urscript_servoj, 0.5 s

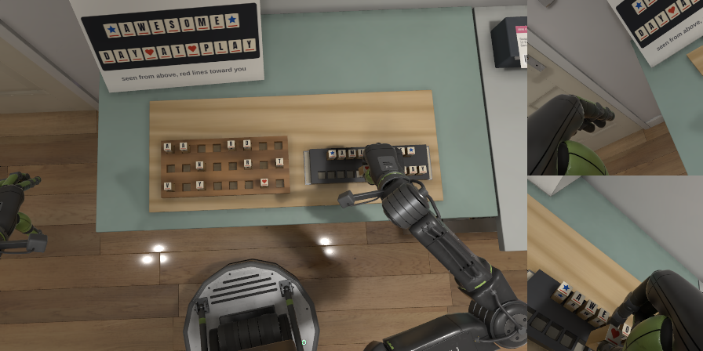R joints 79 84 -64 119 71 -78 45, 440 -386 128, 0 0 -100, 99 -16 0, 6, tips 15 30 124, 16 58 125, 7 44 64, -10 42 57, -22 41 52. L joints 95 63 -59 106 77 -96 38, 481 312 244, 0 0 -100, -100 0 0, 96, tips 15 12 123, 21 -106 124, 4 -106 125, -13 -107 122, -28 -104 102. Torso joints 294. Base. Camera 329 -125 1060, 15 -3 -99, -20 -98 -1
servoj([1.3818, 1.4630, -1.1120, 2.0791, 1.2324, -1.3545, 0.7778]) # right
rq_move(239) # right
set_thumb([0.015, 0.030, 0.124]) # right
set_index([0.016, 0.058, 0.125]) # right
set_middle([0.007, 0.044, 0.064]) # right
set_ring([-0.010, 0.042, 0.057]) # right
set_little([-0.022, 0.041, 0.052]) # right
servoj([1.6559, 1.0990, -1.0269, 1.8491, 1.3455, -1.6699, 0.6716]) # left
rq_move(0) # left
set_thumb([0.015, 0.012, 0.123]) # left
set_index([0.021, -0.106, 0.124]) # left
set_middle([0.004, -0.106, 0.125]) # left
set_ring([-0.013, -0.107, 0.122]) # left
set_little([-0.028, -0.104, 0.102]) # left
set_torso([0.294])
set_base([0.000, 0.000, 0.0000])

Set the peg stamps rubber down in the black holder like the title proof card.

servoj([1.2767, 1.5948, -1.1674, 1.9997, 1.2501, -1.1320, 0.6349]) # right
rq_move(255) # right
set_thumb([0.017, 0.044, 0.121]) # right
set_index([0.019, 0.044, 0.120]) # right
set_middle([0.007, 0.045, 0.063]) # right
set_ring([-0.010, 0.044, 0.055]) # right
set_little([-0.022, 0.042, 0.051]) # right
set_base([0.000, 0.000, 0.0001])
